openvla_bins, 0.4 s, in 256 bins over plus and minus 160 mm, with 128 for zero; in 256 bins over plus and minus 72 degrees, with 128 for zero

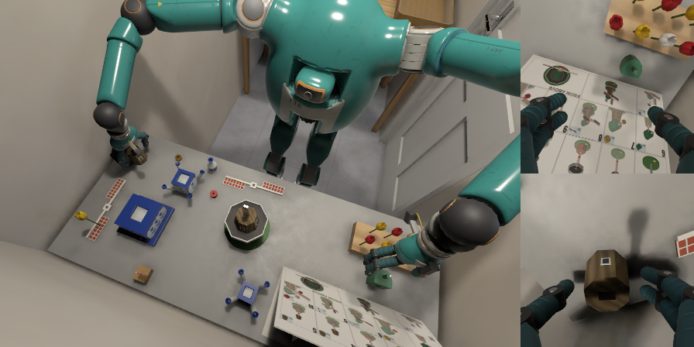R -451 -75 910, -16 35 92, -64 67 -37, 76, tips 0 -47 145, 12 46 146, -12 46 147. L 303 218 577, -8 61 79, 99 12 1, 94, tips 0 56 145, 12 -55 147, -12 -55 147. Base. Camera 832, 3 -46 -89

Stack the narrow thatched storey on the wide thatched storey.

128 128 128 128 128 128 124 128 133 128 128 123 128 128 123 128 128 128 128 128 128 128 192 128 128 128 128 128 128 128 128 128 128 128 128
